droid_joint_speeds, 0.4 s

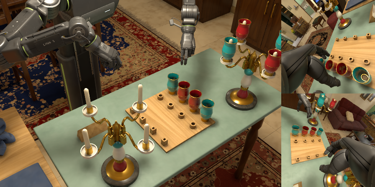R joints 61 70 -52 132 83 -69 27, 414 -178 370, -13 11 -99, 82 58 -4, 30, tips 13 18 105, 20 60 106, 5 61 105, -9 34 55, -18 33 50. L joints 74 66 -87 114 79 -44 -1, 483 196 253, 0 0 -100, -65 76 0, 68, tips 13 1 105, 20 -79 106, 5 -79 105, -8 -33 56, -18 -33 50. Torso joints 819. Base. Camera 1187 -771 1090, -53 52 -67, 70 71 -1

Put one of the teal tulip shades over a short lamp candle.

[-0.97, 0.00, 0.56, 0.01, 0.00, 0.14, -1.05, 0.62, 0.000, 0.000, 0.000, 0.000, 0.000, 0.000, 0.000, 0.000, 0.000, 0.000, 0.000, 0.000, 0.000, 0.000, 0.000, 0.00, 0.00, 0.00, 0.00, 0.00, 0.00, 0.00, 0.15, 0.000, 0.000, 0.000, 0.000, 0.000, 0.000, 0.000, 0.000, 0.000, 0.000, 0.000, 0.000, 0.000, 0.000, 0.000, -0.002, 0.000, 0.000, 0.000]
